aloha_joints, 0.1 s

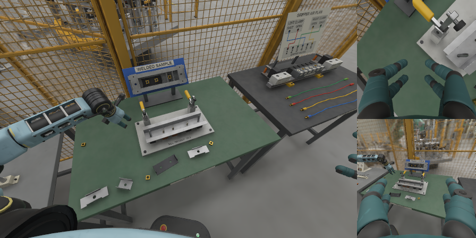R joints -27 27 70 135 -58 85 -129, 317 -331 1251, 66 72 -21, 74 -68 -3, 112, tips 19 -66 131, 19 66 131, -19 66 131, -19 -66 131. L joints 35 68 -47 110 -128 73 -69, 500 349 981, 37 9 -92, -26 -94 -20, 33, tips 19 24 131, 19 -25 131, -19 -25 131, -19 25 131. Torso joints 811. Base. Camera 127 12 1506, 63 10 -77, 15 -99 0
[0.610, 1.188, -0.823, 1.926, -2.233, 1.273, -1.203, 0.30, 0.019, 0.024, 0.131, 0.019, -0.025, 0.131, -0.019, -0.025, 0.131, -0.019, 0.025, 0.131, -0.467, 0.477, 1.216, 2.360, -1.008, 1.489, -2.244, 1.00, 0.019, -0.066, 0.131, 0.019, 0.066, 0.131, -0.019, 0.066, 0.131, -0.019, -0.066, 0.131, 0.811, 0.000, 0.000, 0.000]

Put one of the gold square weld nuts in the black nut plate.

[0.509, 1.347, -0.795, 1.862, -2.150, 1.144, -1.107, 0.27, 0.019, 0.024, 0.131, 0.019, -0.024, 0.131, -0.019, -0.024, 0.131, -0.019, 0.024, 0.131, -0.467, 0.478, 1.215, 2.361, -1.010, 1.487, -2.243, 1.00, 0.019, -0.066, 0.131, 0.019, 0.066, 0.131, -0.019, 0.066, 0.131, -0.019, -0.066, 0.131, 0.811, 0.000, 0.000, 0.000]
